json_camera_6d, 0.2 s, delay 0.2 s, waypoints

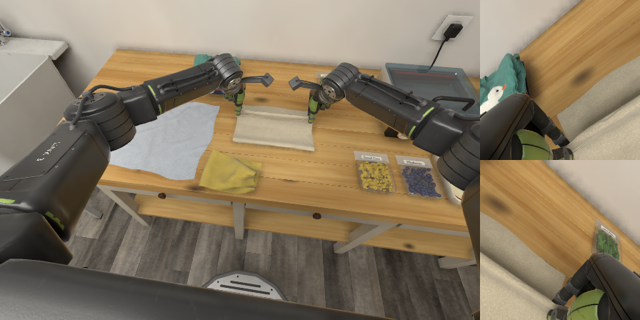R 233 -141 740, -1 63 77, 14 -77 63, 0, tips 14 37 125, 17 50 125, 6 45 63, -10 43 56, -22 42 51. L -4 -169 758, 0 63 78, -13 77 -62, 0, tips 15 -38 125, 16 -52 126, 6 -45 63, -10 -43 56, -22 -41 51. Base. Head 8 56. Camera 1427, 0 -55 -84
{"right": {"position": [0.233, -0.141, 0.740], "rotation": [-0.990, -0.115, 0.079, 0.139, -0.766, 0.627], "gripper": 0.000, "thumb": [0.014, 0.037, 0.125], "index": [0.017, 0.050, 0.125], "middle": [0.006, 0.045, 0.063], "ring": [-0.010, 0.043, 0.056], "little": [-0.022, 0.042, 0.051]}, "left": {"position": [-0.004, -0.169, 0.758], "rotation": [0.992, 0.095, -0.084, -0.127, 0.770, -0.625], "gripper": 0.000, "thumb": [0.015, -0.038, 0.125], "index": [0.016, -0.052, 0.126], "middle": [0.006, -0.045, 0.063], "ring": [-0.010, -0.043, 0.056], "little": [-0.022, -0.041, 0.051]}, "base": [0.000, 0.000, 0.000], "head": [0.141, 0.977]}

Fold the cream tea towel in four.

{"right": {"position": [0.234, -0.143, 0.761], "rotation": [-0.990, -0.111, 0.084, 0.139, -0.740, 0.659], "gripper": 0.001, "thumb": [0.017, 0.059, 0.117], "index": [0.021, 0.032, 0.118], "middle": [0.006, 0.045, 0.063], "ring": [-0.010, 0.043, 0.056], "little": [-0.022, 0.042, 0.051]}, "left": {"position": [-0.002, -0.172, 0.780], "rotation": [0.992, 0.098, -0.081, -0.127, 0.745, -0.655], "gripper": 0.000, "thumb": [0.017, -0.060, 0.117], "index": [0.021, -0.031, 0.116], "middle": [0.007, -0.045, 0.063], "ring": [-0.010, -0.043, 0.056], "little": [-0.021, -0.041, 0.051]}, "base": [0.000, 0.000, 0.000], "head": [0.139, 0.976]}
